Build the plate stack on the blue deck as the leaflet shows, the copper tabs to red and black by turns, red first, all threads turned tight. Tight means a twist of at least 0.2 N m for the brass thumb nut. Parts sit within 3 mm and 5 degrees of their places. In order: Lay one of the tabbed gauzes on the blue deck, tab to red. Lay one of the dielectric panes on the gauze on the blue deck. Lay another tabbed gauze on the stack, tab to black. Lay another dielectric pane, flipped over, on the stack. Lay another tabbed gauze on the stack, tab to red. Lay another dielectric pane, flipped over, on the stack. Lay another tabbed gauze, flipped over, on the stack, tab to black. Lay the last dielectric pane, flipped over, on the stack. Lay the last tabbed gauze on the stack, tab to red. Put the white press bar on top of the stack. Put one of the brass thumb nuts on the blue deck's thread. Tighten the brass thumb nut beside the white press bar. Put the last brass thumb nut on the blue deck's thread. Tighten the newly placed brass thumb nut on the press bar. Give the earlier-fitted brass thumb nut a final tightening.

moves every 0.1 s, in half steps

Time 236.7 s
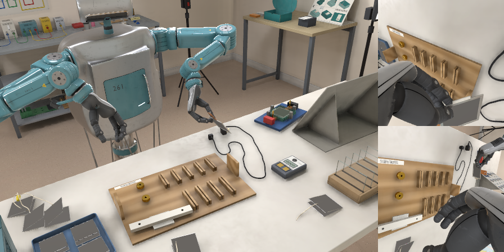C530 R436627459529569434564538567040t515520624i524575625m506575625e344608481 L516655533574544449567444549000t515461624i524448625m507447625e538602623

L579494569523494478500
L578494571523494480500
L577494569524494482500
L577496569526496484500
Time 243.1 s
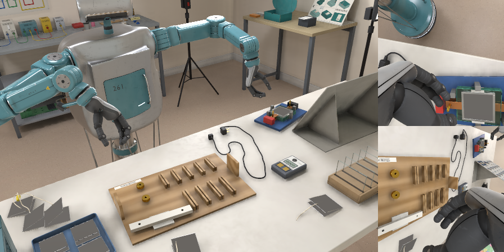C530 R439630458523572434574531560040t515520624i524575625m506575625e345609480 L579657594575565484566425506022t515472624i524435625m507434625e530600663

R521526489513532492500 L467446444474482514500e505484491
R523528488513534490500 L465442441472482516500e502480488
R523528488513534490500 L465442441472482516500e502480488
R524528488513534490500 L465444443472482514500
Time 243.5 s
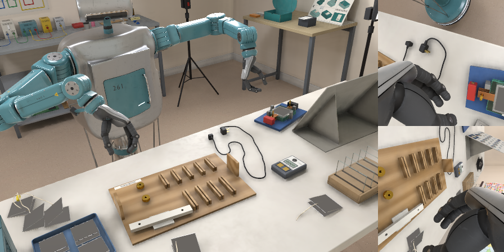C530 R443636455512577437588521542040t515520624i524575625m506575625e349612479 L571645582569569480572437530022t515472624i524435625m507434625e531597661

R524526488513534490500 L465444441472482514500
R523526488513534490500 L465442441472482516500
R523528488513532490500 L465444445472482516500
R523528488511532490500 L468450448474484514500
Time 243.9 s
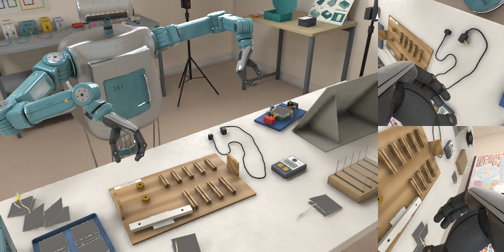C530 R448642453503582443597511520040t515520624i524575625m506575625e354616479 L563633569564573475572454551022t515472624i524435625m507434625e532594658

R523528488511534490500 L473456456477486512500
R523526488513534490500 L481468469485490508500
R522526486513534490500 L487482480491496505500
R522528486513534490500 L495492491
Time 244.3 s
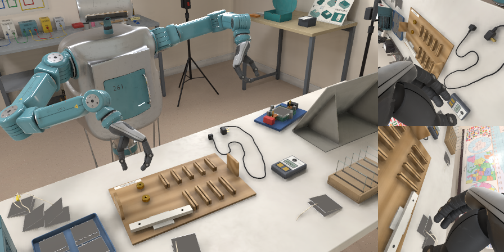C530 R452648450495587451600503495040t515520624i524575625m506575625e360620478 L559627563562574472571463560022t515472624i524435625m507434625e532592656

R523528488513534490500 L500498498498500500500
R523526488513532490500
R523526488513532490500
R522526486513534490500
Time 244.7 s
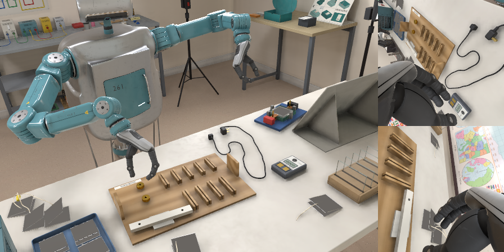C530 R457654448491592462596497471040t515520624i524575625m506575625e367624479 L559627563562573471571464560022t515472624i524435625m507434625e532592656

R522528486511534490500
R522528486511534490500
R520528487513534490500
R520528487513534490500
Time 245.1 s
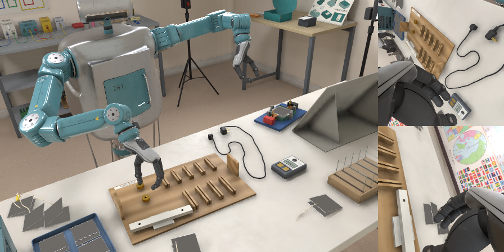C530 R461661445490596473584494447040t515520624i524575625m506575625e374628480 L559627563562573471571464560022t515472624i524435625m507434625e532592656

R522528486513532490500
R522526486513532490500e531508507
R520526487511534490500
R520528487511534490500
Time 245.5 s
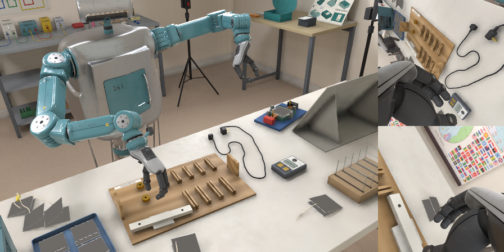C530 R466667443491598484568494427040t515520624i524575625m506575625e382631482 L559627563562573471571463560022t515472624i524435625m507434625e532592656

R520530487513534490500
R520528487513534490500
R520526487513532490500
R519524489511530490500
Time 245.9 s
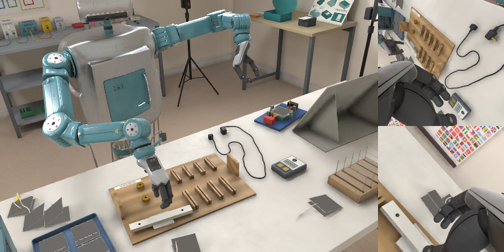C530 R470672440496600494550497414040t515520624i524575625m506575625e390633485 L559627563562573471571463560022t515472624i524435625m507434625e532592656

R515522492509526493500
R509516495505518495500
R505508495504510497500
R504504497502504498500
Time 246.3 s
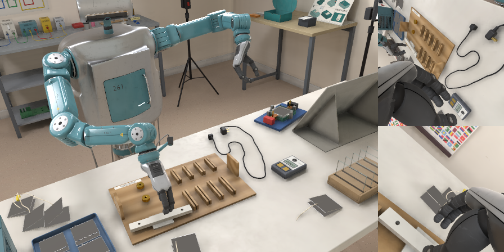C530 R473675439500600500537500407040t515520624i524575625m506575625e395634487 L559627563562573471571464560022t515472624i524435625m507434625e532592656

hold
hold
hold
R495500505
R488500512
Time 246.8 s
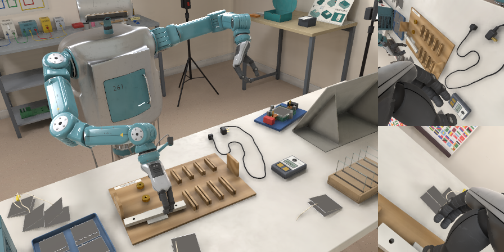C530 R472675439500600500537500407040t515520624i524575625m506575625e394634487 L559627563562573471571464560022t515472624i524435625m507434625e532592656

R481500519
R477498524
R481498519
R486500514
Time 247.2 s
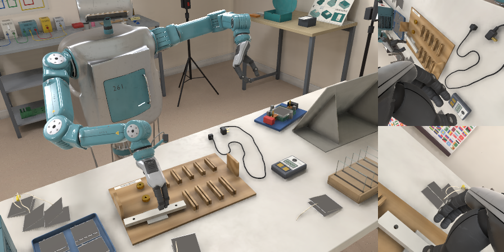C530 R469675443500600500537500407040t515520624i524575625m506575625e389636486 L559627563562573471571464560022t515472624i524435625m507434625e532592656

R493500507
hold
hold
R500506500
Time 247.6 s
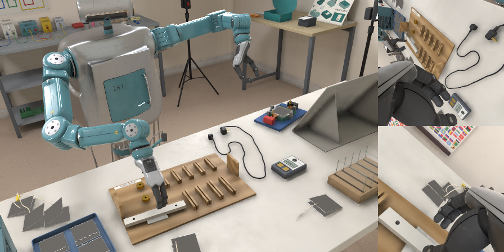C530 R467675445500600500537500407040t515520624i524575625m506575625e388637486 L559627563562573471571464560022t515472624i524435625m507434625e532592656

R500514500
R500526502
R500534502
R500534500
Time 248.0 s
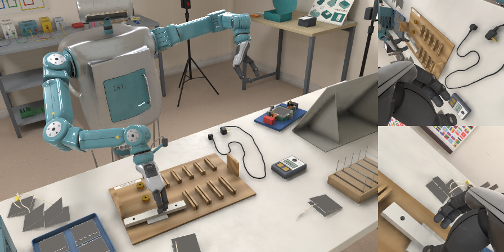C530 R467681445500600500537500407040t515520624i524575625m506575625e388639487 L559627563562573471571464560022t515472624i524435625m507434625e532592656

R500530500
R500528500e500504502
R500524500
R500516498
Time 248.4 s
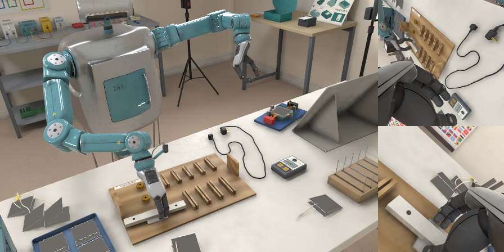C530 R467687445500600500537500407040t515520624i524575625m506575625e387640488 L559627563562573471571464560022t515472624i524435625m507434625e532592656

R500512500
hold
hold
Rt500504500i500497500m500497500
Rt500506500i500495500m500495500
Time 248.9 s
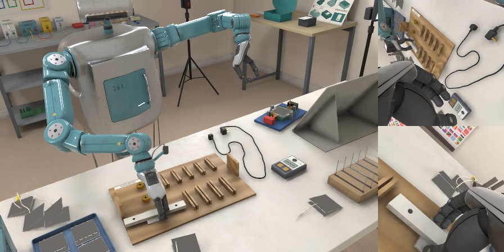C530 R468688445500600500537500407037t515521624i524573625m506573625e388641488 L559627563562573471571464560022t515472624i524435625m507434625e532592656

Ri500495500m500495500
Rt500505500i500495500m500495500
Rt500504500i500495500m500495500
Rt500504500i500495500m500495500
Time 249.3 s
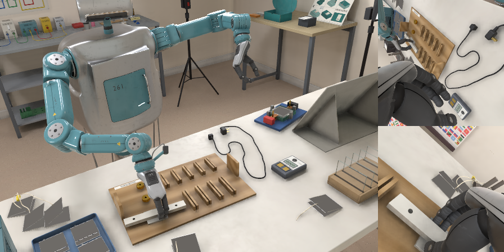C530 R468688445500600500537500407025t515527625i524567626m506567625e388641488 L559627563562573471571464560022t515472624i524435625m507434625e532592656

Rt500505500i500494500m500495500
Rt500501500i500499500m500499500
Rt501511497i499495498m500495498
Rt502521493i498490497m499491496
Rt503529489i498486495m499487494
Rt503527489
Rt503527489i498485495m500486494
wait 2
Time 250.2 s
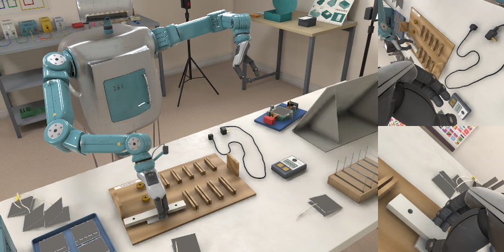C530 R467688445500600500537500407020t516530624i524565625m507565625e387641488 L559627563562573471571464560022t515472624i524435625m507434625e532592656

R500498500
R500494500
R500484498
R500474498500502502500
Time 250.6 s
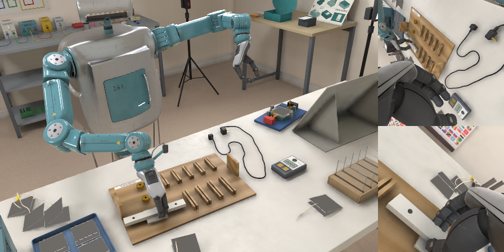C530 R467686445500600500537500407020t516530624i524565625m507565625e387640488 L559627563562573471571464560022t515472624i524435625m507434625e532592656

R500462500
R500452502500500500500
R495444507
R490436516
